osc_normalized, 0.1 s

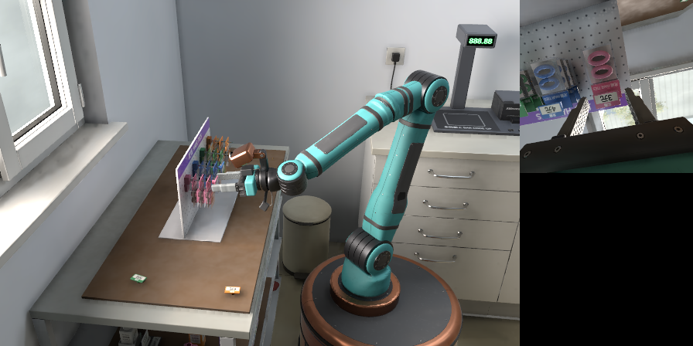R 523 265 1014, 99 9 -14, -9 100 0, 60. Camera 76 1535 1768, 21 -85 -48, -97 -24 -1

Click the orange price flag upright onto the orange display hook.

[-0.050, 0.002, 0.000, 0.013, 0.003, 0.014, -0.09]
